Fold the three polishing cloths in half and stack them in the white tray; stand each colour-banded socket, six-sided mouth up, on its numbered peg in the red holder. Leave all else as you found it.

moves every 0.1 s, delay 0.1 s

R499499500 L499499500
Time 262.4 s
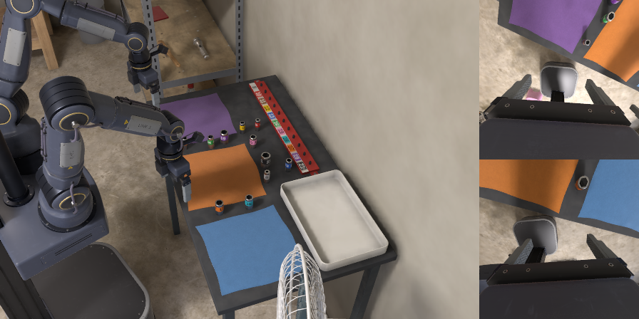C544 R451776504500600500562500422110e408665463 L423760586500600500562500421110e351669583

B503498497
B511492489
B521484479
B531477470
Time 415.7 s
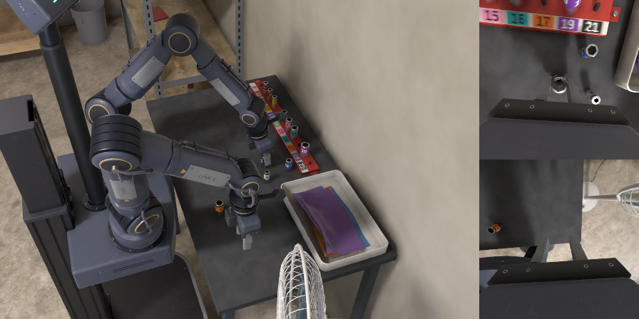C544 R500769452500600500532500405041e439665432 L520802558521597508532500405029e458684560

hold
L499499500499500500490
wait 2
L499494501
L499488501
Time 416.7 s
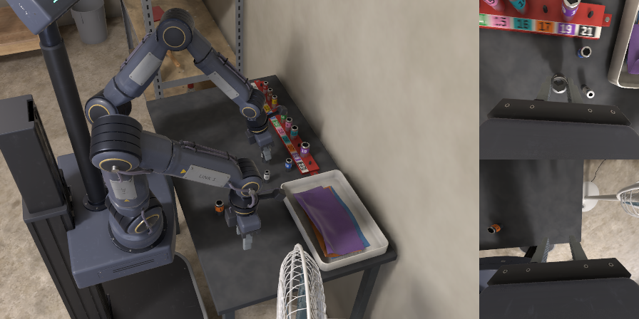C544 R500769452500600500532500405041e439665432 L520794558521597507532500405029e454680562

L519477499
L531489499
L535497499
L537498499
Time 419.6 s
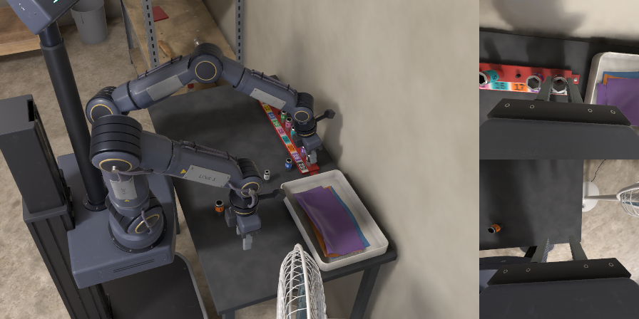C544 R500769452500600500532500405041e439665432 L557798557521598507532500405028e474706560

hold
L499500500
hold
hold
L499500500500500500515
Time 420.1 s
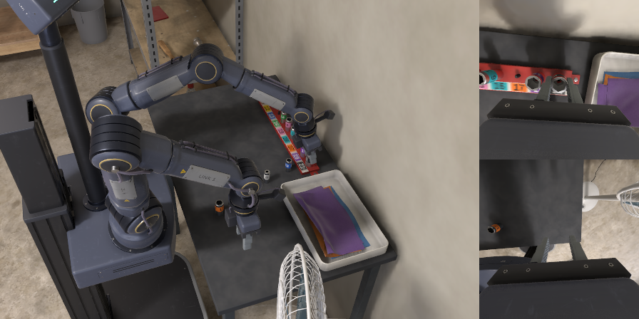C544 R500769452500600500532500405041e439665432 L557799557521597507532500405028e474706559

L499500500500500500507
hold
hold
hold
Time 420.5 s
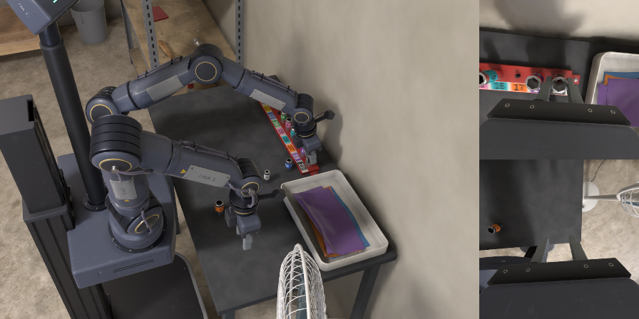C544 R500769452500600500532500405041e439665432 L557799557521597507532500405036e474706559

hold
L499497501
L499494501
L499489501
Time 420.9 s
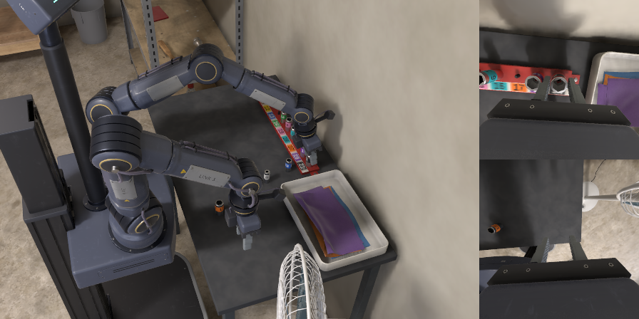C544 R500769452500600500532500405041e439665432 L557798557521598507532500405035e474706559

L499485500
L498481500
L497478500
L492478496500500500507
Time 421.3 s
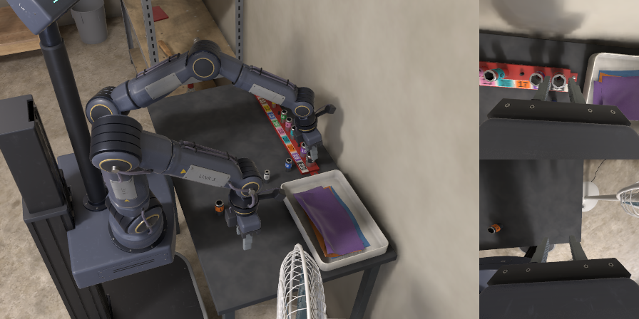C544 R500769452500600500532500405041e439665432 L557792556521597507532500405035e473703559

L483482490
L475488485
L470494482
L468498480
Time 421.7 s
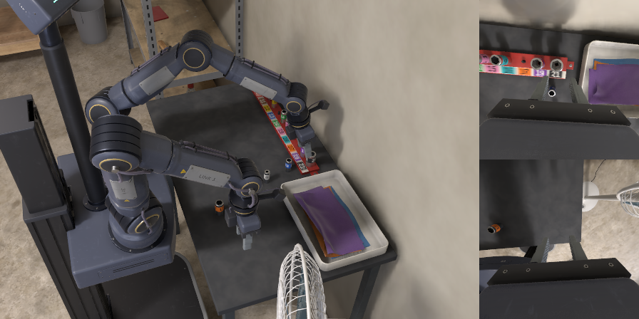C544 R500769452500600500532500405041e439665432 L549785551521597507532500405042e467695558

L467500479
L467500479
L467499479
L467499480
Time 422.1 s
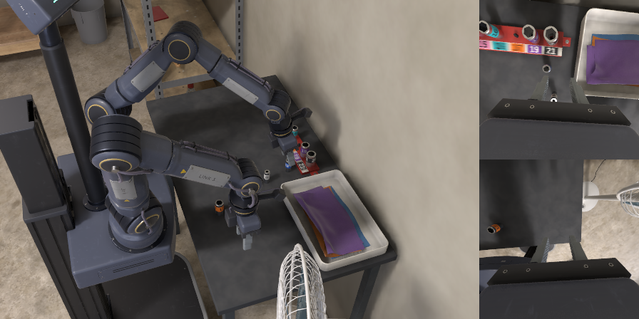C544 R500769452500600500532500405041e439665432 L535785542521597507532500405042e460685553

L466499480
L468499480
L468499479
L467500479
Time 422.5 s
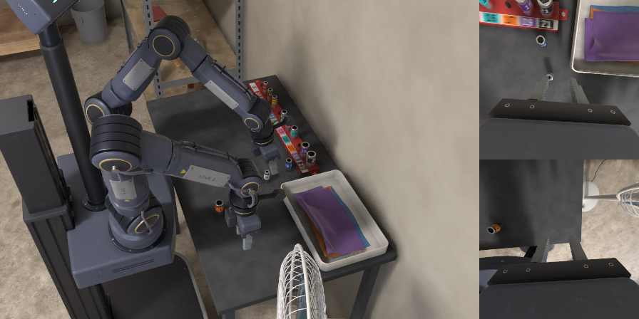C544 R500769452500600500532500405041e439665432 L521785533521597507532500405042e452679548

L466499479
L466499480
L467499479
L468500479
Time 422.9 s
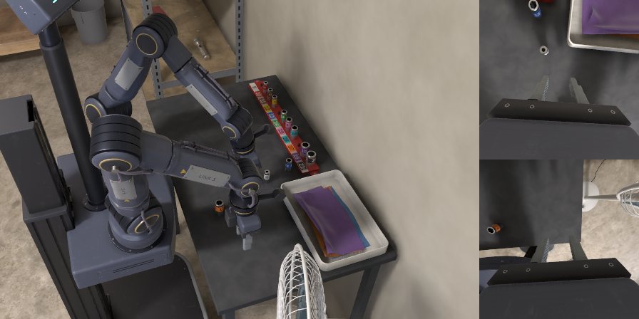C544 R500769452500600500532500405041e439665432 L507785524521597507532500405042e444674543

L467500479
L467499481
L468499481
L470502481
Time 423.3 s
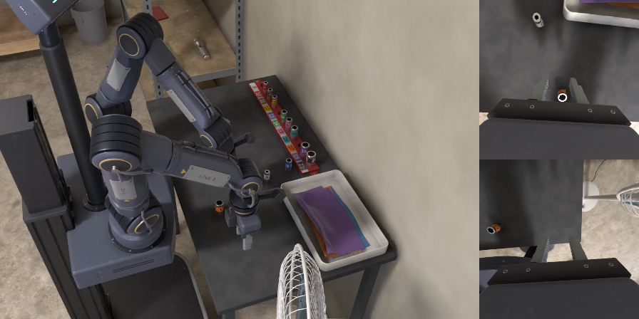C544 R500769452500600500532500405041e439665433 L493785514521597507532500405042e435670537

L473507483
L480513488
L489519494
L495522498
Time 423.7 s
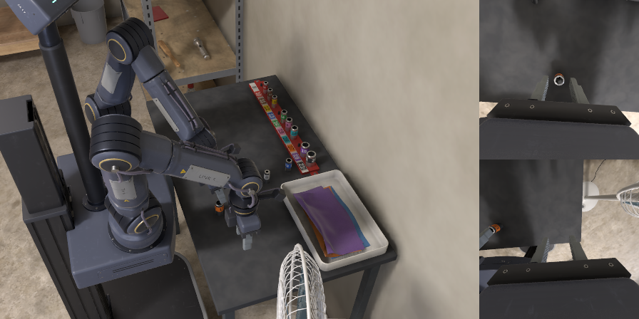C544 R500769452500600500532500405041e439665433 L483790508521597507532500405042e430670530

L498520500
L499517501
L499515501
L499512501
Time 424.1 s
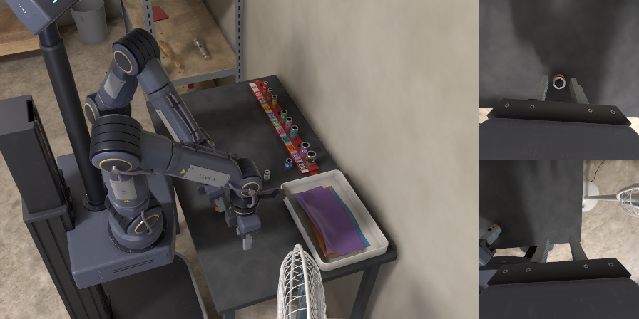C544 R500769452500600500532500405041e439665433 L483798507521597507532500405042e434674525

L499508501
L499504500
hold
hold
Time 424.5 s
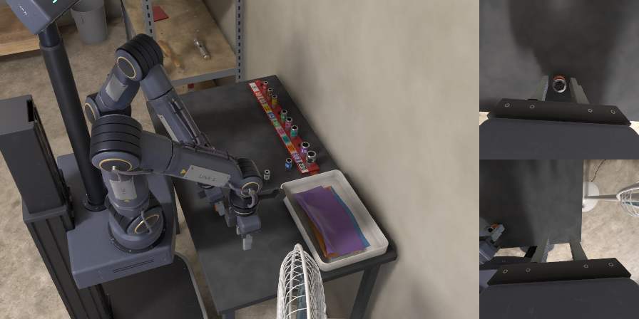C544 R500769452500600500532500405041e439665433 L483802507521597507532500405042e436676522

L499500501500501500487
hold
hold
L499499500
hold
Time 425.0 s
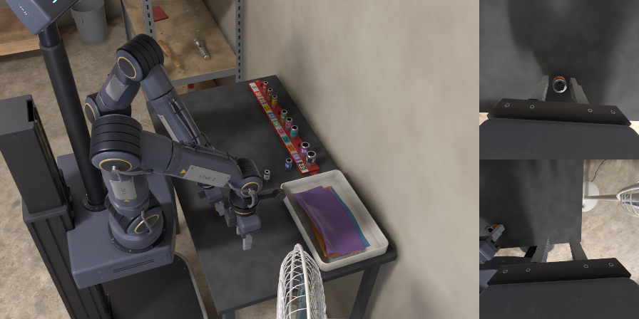C544 R500769452500600500532500405041e439665433 L483802507521598507532500405035e436676522

hold
L499499501500500500485
hold
hold
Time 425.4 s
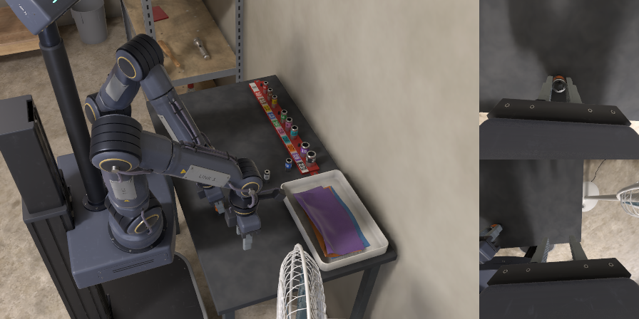C544 R500769452500600500532500405041e439665433 L483802507521598507532500405025e436676522

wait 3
L499496500
L499492500
L499487500
L499483501
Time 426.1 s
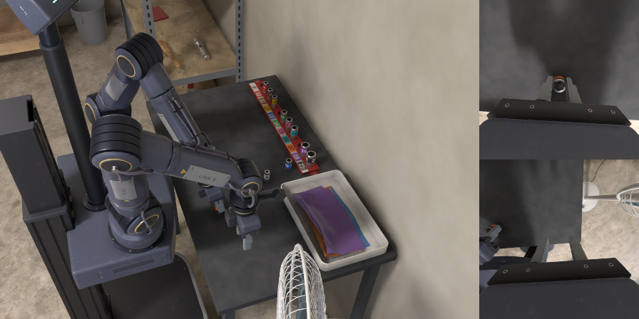C544 R500769452500600500532500405041e439665433 L483800507521598507532500405025e436676523

L499478501e491489515
L499475501e490488518
L502473504
L507474509
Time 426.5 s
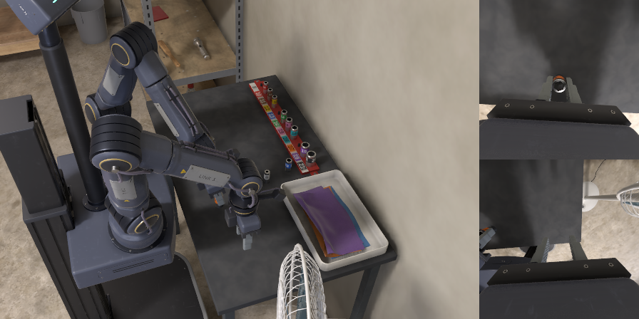C544 R500769452500600500532500405041e439665433 L483791508521598507531500405025e432671529

L516482517
L522492524
L525498529
L526499529
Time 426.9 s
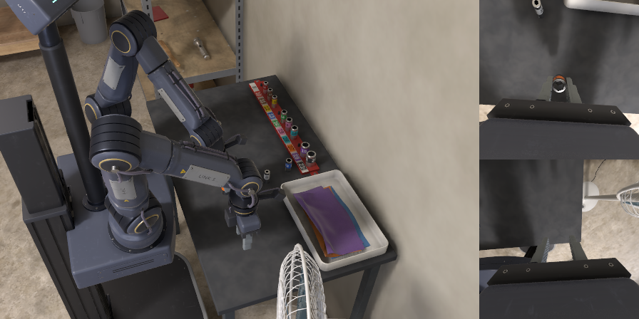C544 R500769452500600500532500405041e439665433 L489784514521598507532500405025e432669538

L526499529
L526499529
L525499529
L524499528
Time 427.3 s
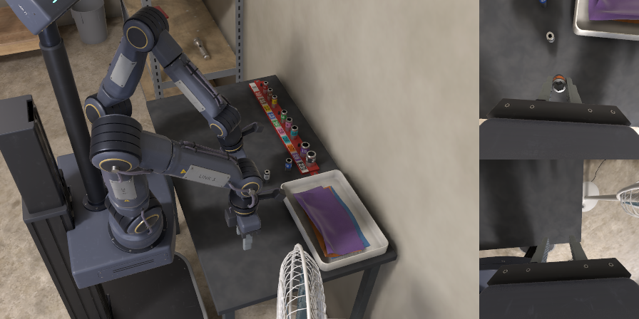C544 R500769452500600500532500405041e439665432 L501784527521598507532500405025e439670545

L524499528
L525499528
L526499528
L525499528
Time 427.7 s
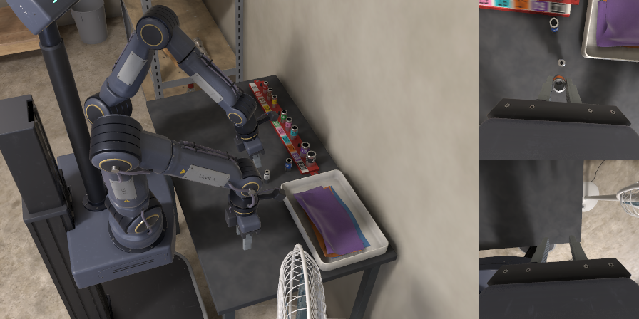C544 R500769452500600500532500405041e439665432 L513784539521598507532500405025e445673553

L526499529
L525499528
L525499528
L525499529
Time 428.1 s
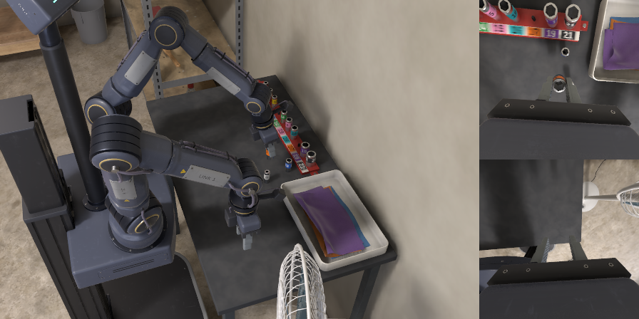C544 R500769452500600500532500405041e439665432 L524784551521598507532500405025e452678559

L526499529
L525499528
L524499526
L523499526
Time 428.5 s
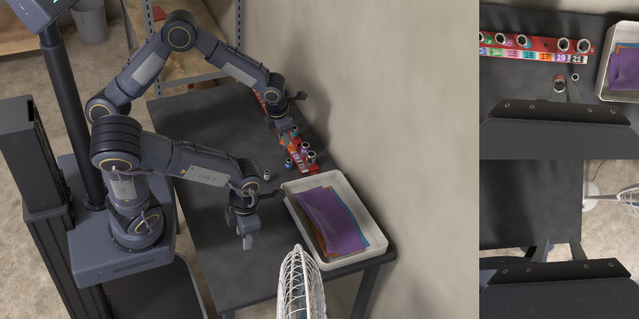C544 R500769452500600500532500405041e439665432 L536784564520598507532500405025e458684566

L521499524
L519500521
L516504518
L511509513
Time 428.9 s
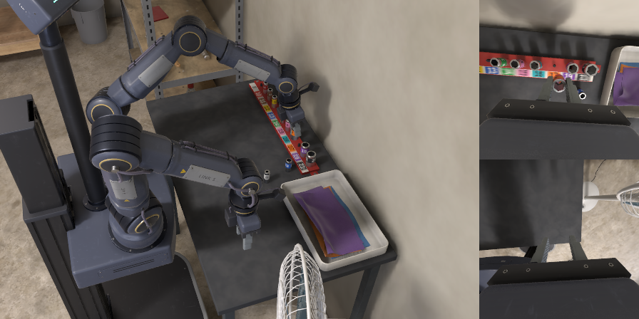C544 R500769452500600500532500405041e439665432 L546784574520598507532500405025e464691571

L506512508
L503512504
L500510502
L499507501
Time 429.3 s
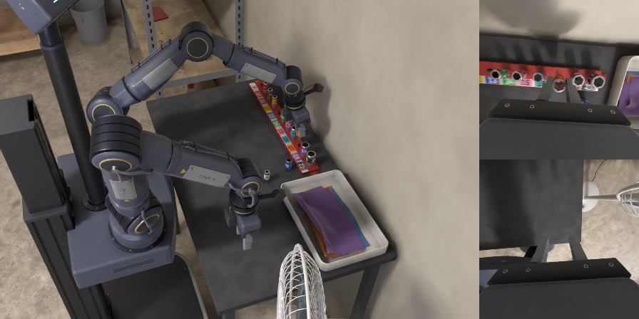C544 R500769452500600500532500405041e439665432 L550789578521598507532500405025e467697572

hold
L499500500
hold
hold
L499501500
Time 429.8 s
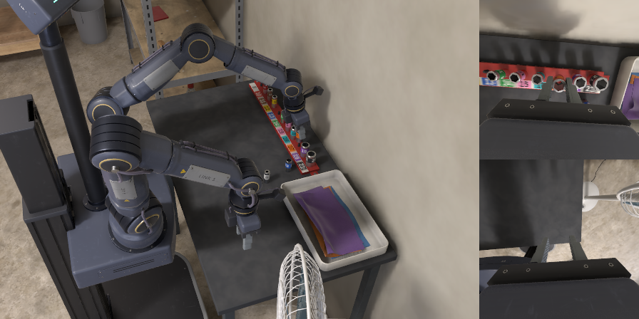C544 R500769452500600500532500405041e439665432 L550792578521598507532500405025e468698572

L499503500
L499505500
L499506500
L499506501
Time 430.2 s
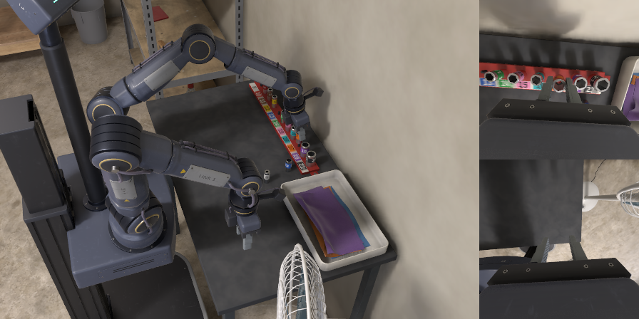C544 R500769452500600500532500405041e439665432 L550793578521598507532500405025e468699572

L499506501
L499505500
L499504500
L499504500
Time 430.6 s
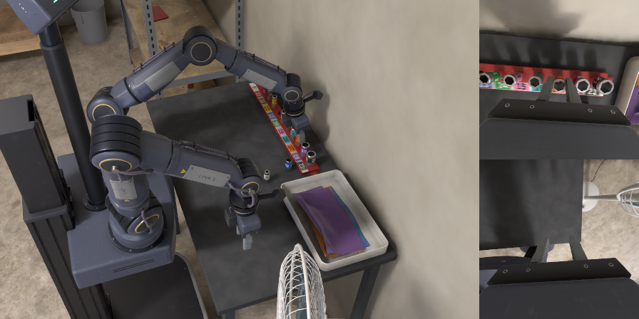C544 R500769452500600500532500405041e439665432 L550796578521598507532500405025e469700572

L499503500
L499502500
L499502500
L499502500
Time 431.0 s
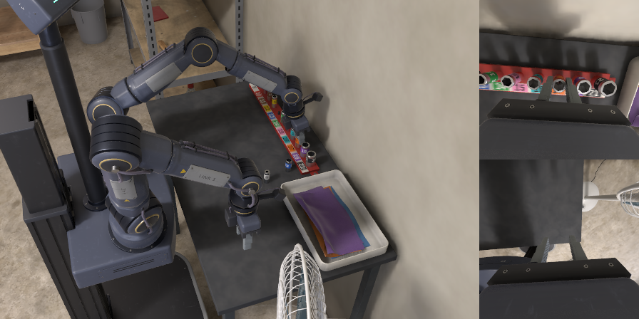C544 R500769452500600500532500405041e439665432 L550798579521598507532500405025e470701572

hold
hold
L498500500500500500515
L498500500500500500507
hold
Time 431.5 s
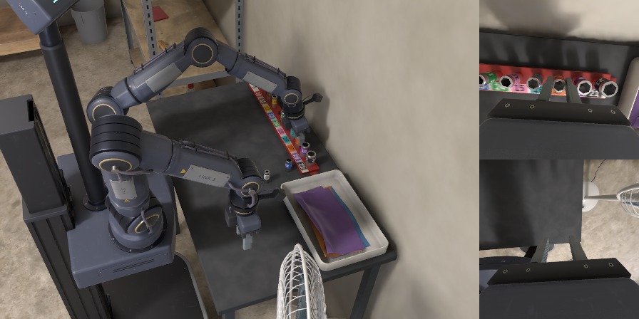C544 R500769452500600500532500405041e439665432 L550799578521597507532500405027e470701572

hold
hold
hold
hold
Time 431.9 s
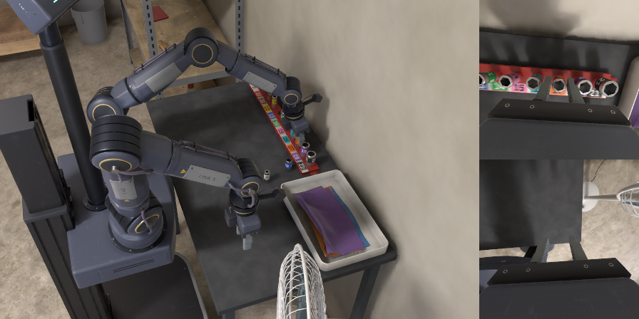C544 R500769452500600500532500405041e439665432 L550799578521598507532500405032e470701572

hold
L499497500
L499492500
L499484500
L500477500
L497474495
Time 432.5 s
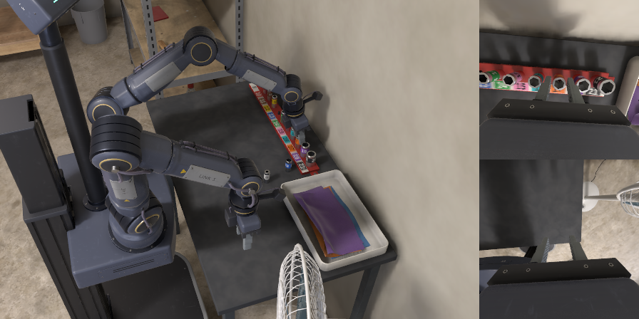C544 R500769452500600500532500405041e439665432 L550796578521598507532500405032e469699572

L493476487
L489481478500500500507
L487490471
L485497468
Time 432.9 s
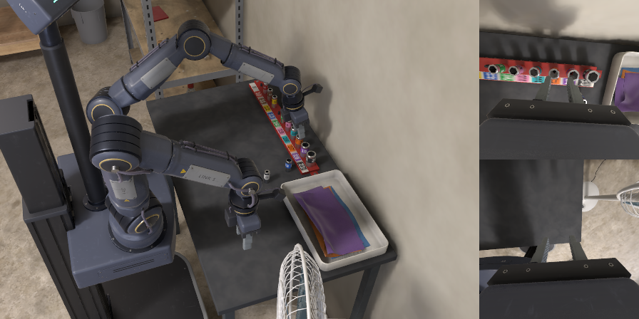C544 R500769452500600500532500405041e439665432 L547786573521597507532500405032e465693570

L485500467
L485503468
L486508471
L489515478
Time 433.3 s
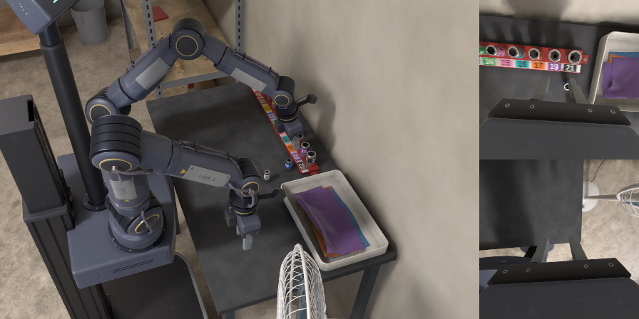C544 R500769452500600500532500405041e439665432 L541786559521597507532500405039e462688562

L494524488
L497528496
L498524500
L499518501
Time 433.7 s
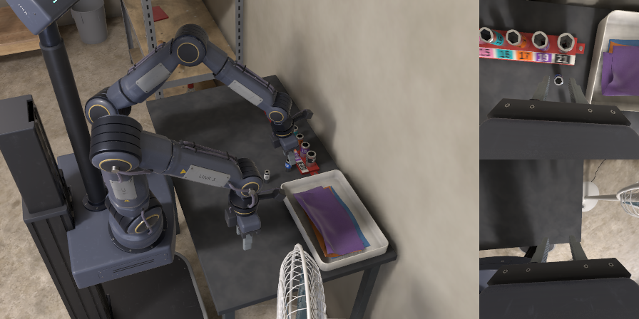C544 R500769452500600500532500405041e439665432 L539796552521598507532501405039e465691558

L499513501
L499507501
hold
hold
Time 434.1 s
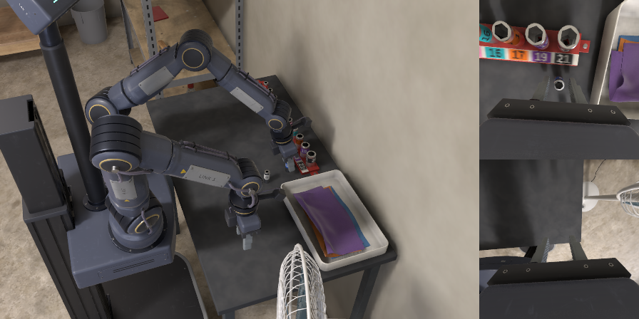C544 R500769452500600500532500405041e439665432 L539802552521598507532500405039e467694557

L499499500499500499487
hold
L499499500500500500500
hold
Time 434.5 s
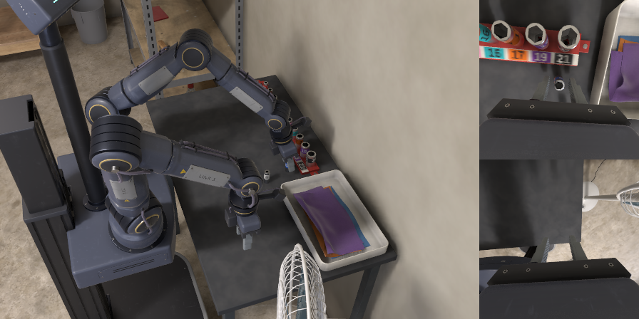C544 R500769452500600500532500405041e439665432 L539802552522597507532499405039e467694558

hold
L499500501
L499500501500500500485
hold
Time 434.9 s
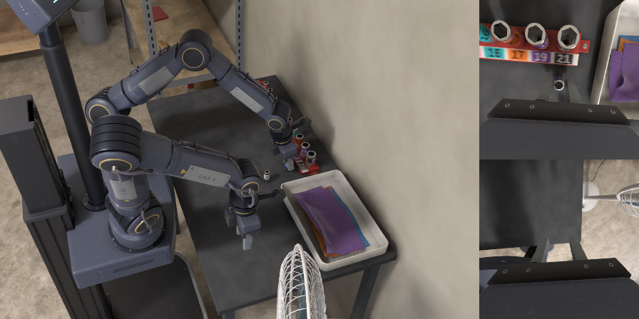C544 R500769452500600500532500405041e439665432 L539802552521597507532500405019e467694557

hold
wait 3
L499495500
L499490500
L499484500
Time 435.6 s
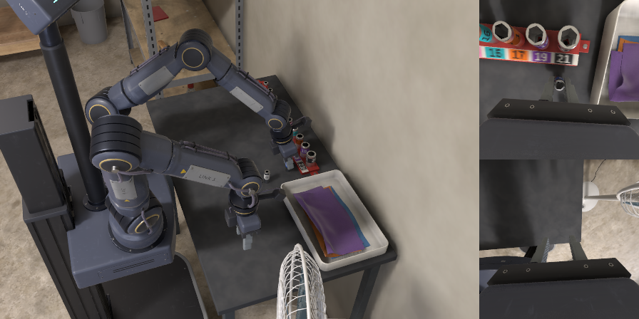C544 R500769452500600500532500405041e439665432 L539801552521598507532500405018e467694557

L499479501
L499473501
L499468502
L498470510
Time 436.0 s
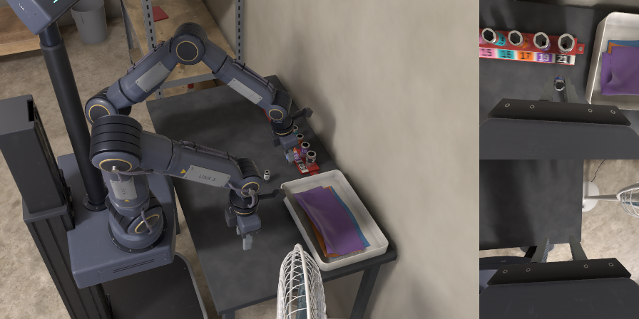C544 R500769452500600500532500405041e439665432 L539791552521597507532500405018e463689558

L498475521
L498485532
L497494538
L497499539
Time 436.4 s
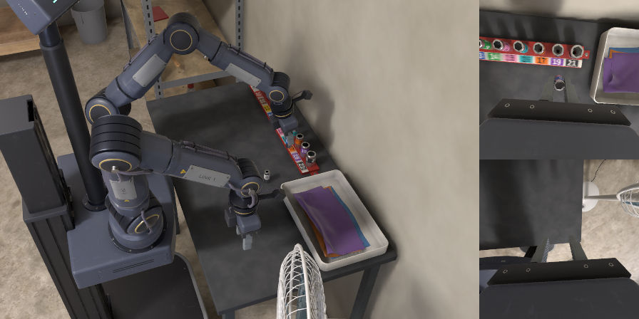C544 R500769452500600500532500405041e439665432 L538782563521598507532500405018e459685564

L497499541
L497499541
L497499539
L496499539
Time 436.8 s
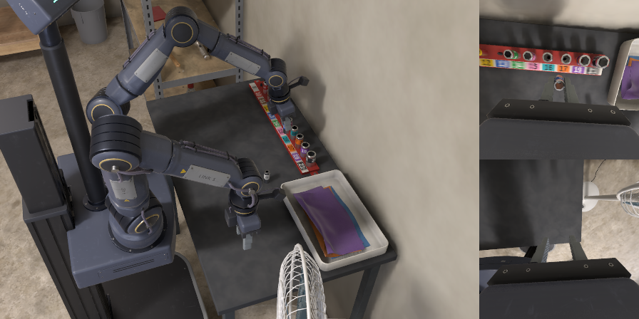C544 R500769452500600500532500405041e439665432 L537782580521598507531500405018e457685573

L497499539
L497499540
L497500539
L497499539
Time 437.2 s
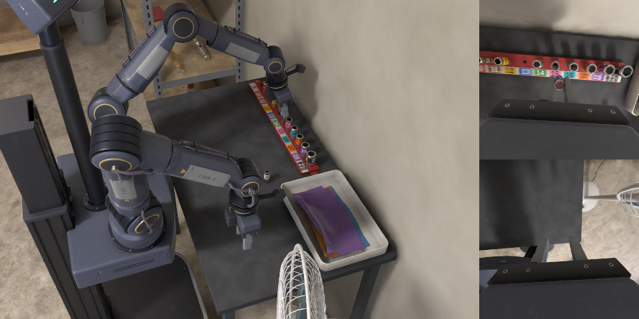C544 R500769452500600500532500405041e439665432 L536782598521598507532500405018e456687582

L497499540
L497500539
L497502535
L497508528
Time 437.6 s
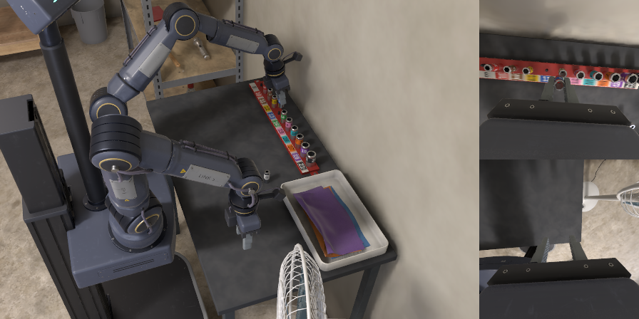C544 R500769453500600500532500405041e439665432 L535783615521598507532500405018e455691591

L498514519
L499516510
L499517503
L499513500
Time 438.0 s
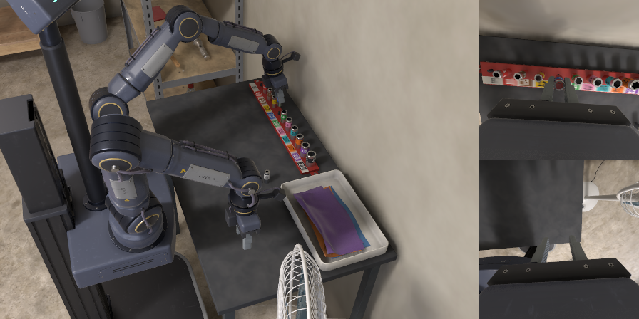C544 R500769453500600500532500405041e439665432 L535789622521598507532500405018e456695595

L499508500
L498504500
hold
L499499500
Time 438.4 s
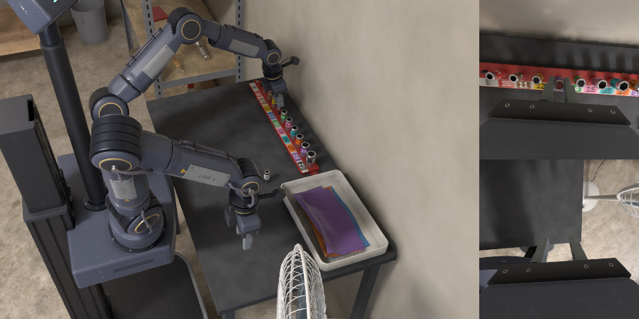C544 R500769453500600500532500405041e439665432 L535793622521598507532500405018e457697596

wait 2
L499501500
L499503500
L499505500
L499505500
